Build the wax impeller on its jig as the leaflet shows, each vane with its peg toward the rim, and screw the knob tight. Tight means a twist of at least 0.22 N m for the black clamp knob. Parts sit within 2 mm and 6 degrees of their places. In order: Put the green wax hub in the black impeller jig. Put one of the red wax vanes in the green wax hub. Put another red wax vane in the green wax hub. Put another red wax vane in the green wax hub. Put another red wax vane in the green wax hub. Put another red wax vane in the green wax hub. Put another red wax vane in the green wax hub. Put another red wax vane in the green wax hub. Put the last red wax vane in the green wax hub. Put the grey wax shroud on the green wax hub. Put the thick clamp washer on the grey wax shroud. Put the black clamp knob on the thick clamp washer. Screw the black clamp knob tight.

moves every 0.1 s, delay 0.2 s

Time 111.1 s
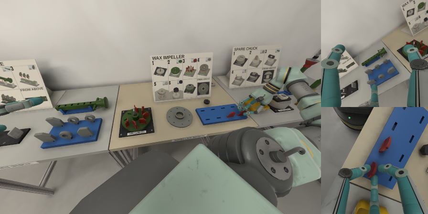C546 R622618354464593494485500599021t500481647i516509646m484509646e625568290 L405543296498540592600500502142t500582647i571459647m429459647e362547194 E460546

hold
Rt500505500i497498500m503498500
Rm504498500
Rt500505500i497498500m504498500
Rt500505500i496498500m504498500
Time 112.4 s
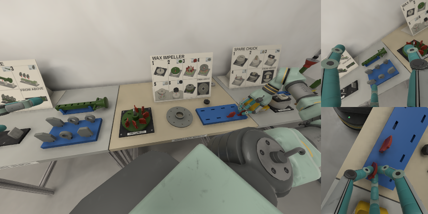C546 R622619354464593494485500599006t500489647i510506646m491506646e625569290 L405543296498540592600500503142t500582647i571459647m429459647e362547195 E460546

R499482498501500500500t500509495i495493496
R495468499501499500500e502488500
R488457499503495499500e503483500
R467458498506485497500i496493496m505493495e502490498
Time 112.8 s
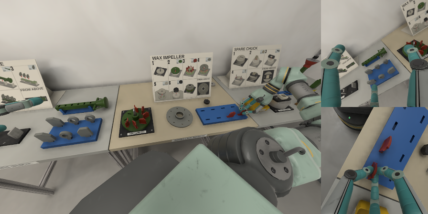C546 R623617354464593494485500599004t500489647i507506645m492506646e625568290 L405543296498540592600500503142t500582647i571459647m429459647e362547194 E460546

R445466498509475495500
R426478497512466493500
R416487497513461493500
R411493497513458492500t500510495i496493497m504492496
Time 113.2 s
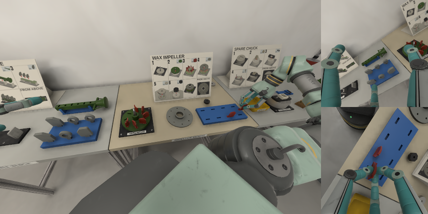C546 R615605354467594495474496596004t500489647i508505645m493506645e626564289 L405542296498540592600500503142t500582647i571459647m429459647e362546195 E460546

R410495497512457492500e490503530
R410496497510457492500
R410496497509457492500
R409496497508456492500
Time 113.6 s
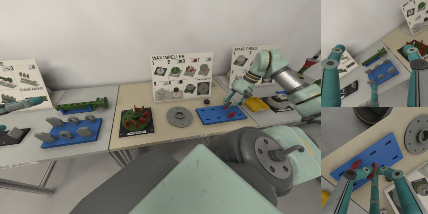C546 R590603355478597496436488576004t500489647i508505645m492505645e625565293 L405543296498540592600500503142t500582647i571459647m429459647e362546195 E460546

R409496497507456492500
R409496497506456492500i497493497m503492497
R410496497505456492500
R410497497503456491500
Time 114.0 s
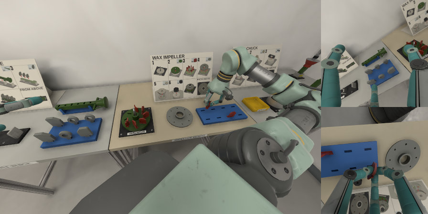C546 R563602355489599497408491539004t500489647i507505645m492505645e618561310 L405542296498540592600500503142t500582647i571459647m429459647e362546195 E460546

R410497496502456491500e425460573
R409497497501456491500t500511494i498493498
R409497497500456491500
R410496497499456491500
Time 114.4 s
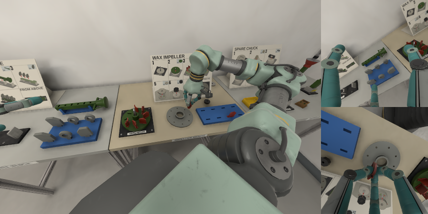C546 R536601355500600499400500493004t500488647i508505645m492505645e602550332 L405542296497540592600500503142t500582647i571459647m429459647e363546195 E460546

R410497496497456490500
R409497496496456490500
R409497496495456490500
R409497497494456490500
